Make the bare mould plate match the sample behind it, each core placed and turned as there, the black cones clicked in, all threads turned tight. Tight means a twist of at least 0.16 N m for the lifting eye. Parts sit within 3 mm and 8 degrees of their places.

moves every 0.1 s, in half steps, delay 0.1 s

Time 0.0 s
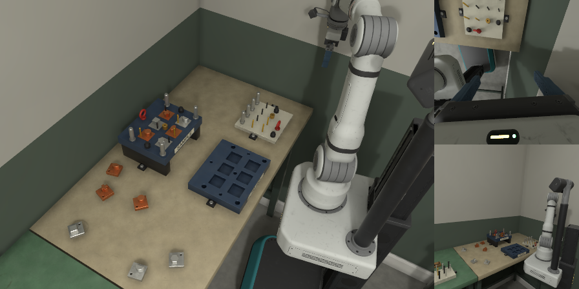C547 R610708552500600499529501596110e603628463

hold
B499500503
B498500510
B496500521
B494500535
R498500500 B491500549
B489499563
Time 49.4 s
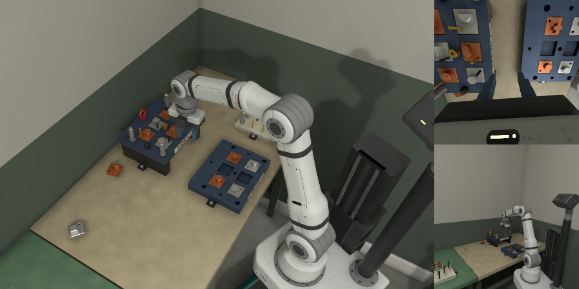C547 R484745480501600500592499461044e550660420

R414478492500494500500
R416486492500494502500
R416494490500494502500
R416502490500494500500
R414514490500494500500
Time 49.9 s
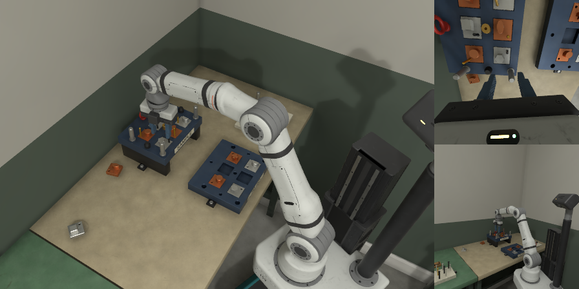C547 R462740478501600500594499466044e537667424

R414526492500494500500
R414538492500494502500
R416548490500494502500
R414560490500494500500
R414570490500494500500
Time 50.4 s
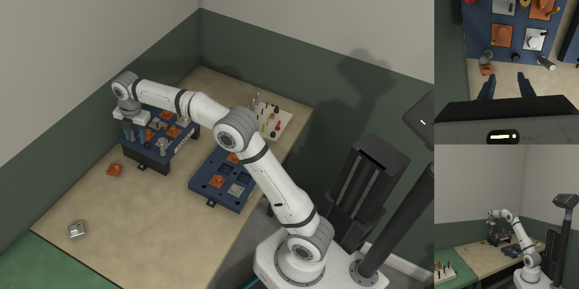C547 R441747476501600500596499471044e520680429

R422580491500494500500
R436582494500494502500
R454576494
R470568498
R484554499
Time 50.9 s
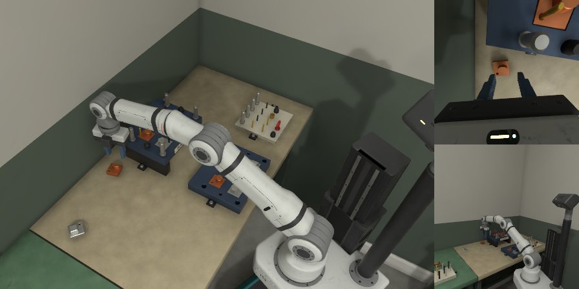C547 R423767474501600500597498475044e505699432

R494538501
R498520500
hold
hold
hold
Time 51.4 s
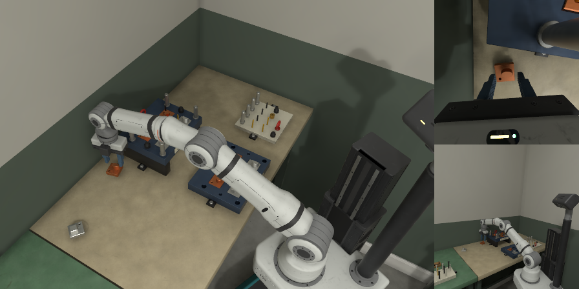C547 R421775474501600500597499475044e502703432

R500508500500498500500
R500518500
R502526500
R502524500
R502518500
R500514500
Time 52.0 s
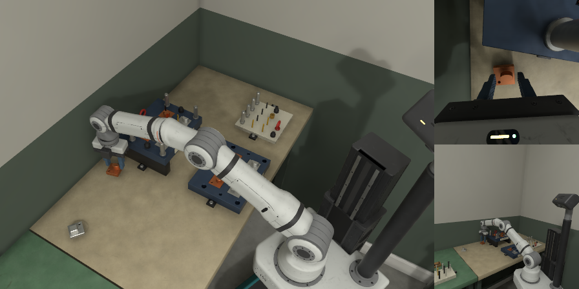C547 R421779474501600500597499476044e502703433

hold
hold
hold
R500498500502498500460
R500500500502498500460
R500500500500500500460
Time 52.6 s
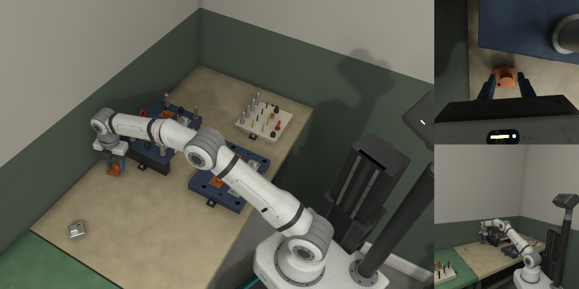C547 R421781474501600500597499477044e502704433

R500500500500500500465
hold
R500500500500500500500
R500492500
R500476500
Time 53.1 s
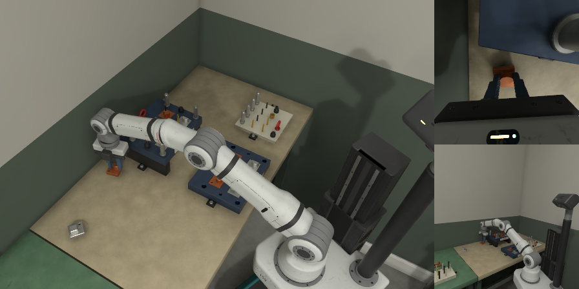C547 R421781474501600500597499477026e502704432

R500456500
R500438500
R504428501
R511420498500496500500
R525416497500492500500
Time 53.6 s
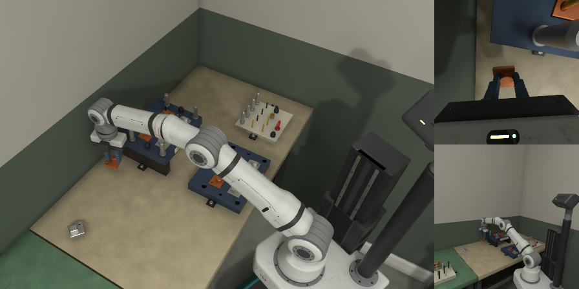C547 R421769474501600500597499477026e503701432

R542414497500488500500
R560416497500482500500
R577416496500476500500
R589424495500472500500
R593434494500470500500
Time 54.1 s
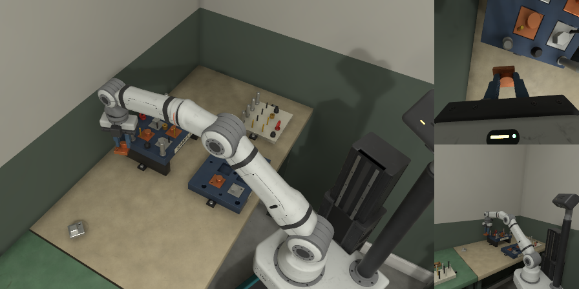C547 R435748473501600500600500492026e514686429

R593444494500470498500
R592452493498470498500
R592462493498470498500
R591472495500470500500
R591482495500472500500
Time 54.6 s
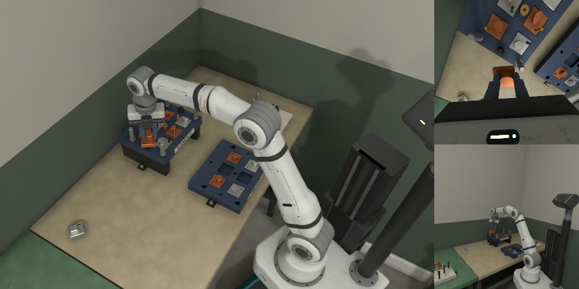C547 R458736471501600500598499518026e534668422

R592490493500472500500
R592500493500470500500
R592506493500470500500
R592518493500470498500
R591528495500472498500
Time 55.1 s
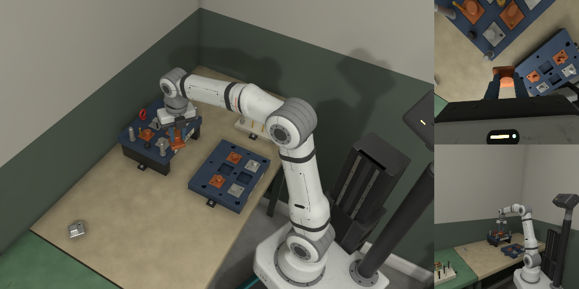C547 R481736469500600500590500543026e552658414

R592538493498472498500
R592546493498470500500
R592552493500470500500
R591554495500470500500
R591554495500472498500
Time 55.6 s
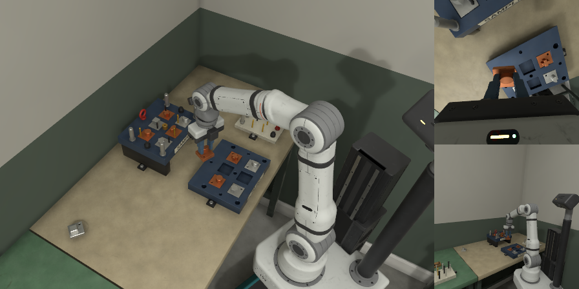C547 R505748467500600500576500565026e565654408

R591558495500472498500
R592558493500472500500
R592556493500470500500
R583552493500472498500
R569548494500478498500
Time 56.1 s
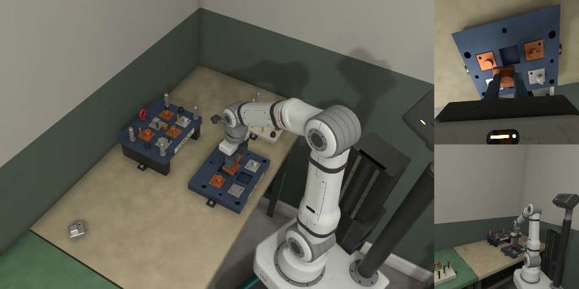C547 R528763465500600500557500582026e573652403

R550538496500484500500
R533526497500490500500
R519514498500494498500
hold
hold
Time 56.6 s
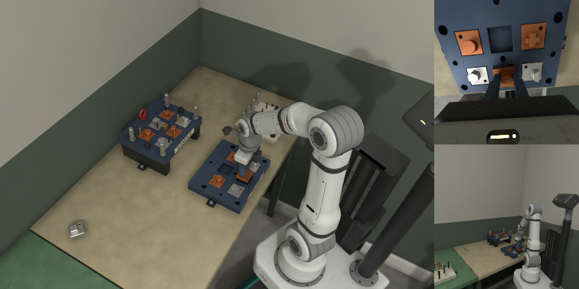C547 R538770464501600500548500588026e574652403

hold
R500506500
R500516500500498500500
R502522500
R502518500
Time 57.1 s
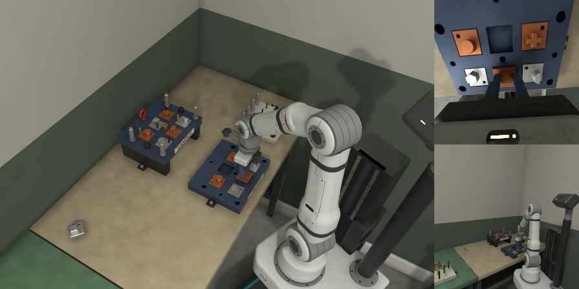C547 R538773464501600500547500588026e573652404

R502514500
R500510500500498500500
hold
R500500500
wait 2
R500502500500500500513
hold
